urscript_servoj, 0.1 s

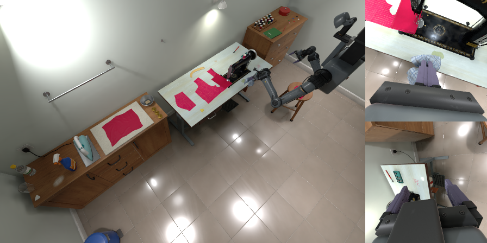R joints -9 -7 7 138 -9 -96 87, 430 -258 185, 53 0 -85, -85 -4 -53, 94. L joints 16 26 -15 104 -56 -75 -93, 560 254 106, 56 11 -82, 19 -98 0, 3. Torso joints 459. Base. Camera -65 1656 1604, 39 -28 -88, -62 -78 -3
servoj([-0.1502, -0.1294, 0.1235, 2.4005, -0.1628, -1.6817, 1.5120]) # right
rq_move(0) # right
servoj([0.2787, 0.4492, -0.2669, 1.8219, -0.9735, -1.3036, -1.6311]) # left
rq_move(246) # left
set_torso([0.459])
set_base([0.000, 0.000, 0.0000])

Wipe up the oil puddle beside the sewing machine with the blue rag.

servoj([-0.1514, -0.1309, 0.1243, 2.3998, -0.1624, -1.6797, 1.5100]) # right
servoj([0.4094, 0.5118, -0.4627, 1.6356, -0.7753, -1.1399, -1.7381]) # left
rq_move(255) # left
set_base([0.000, 0.000, 0.0001])
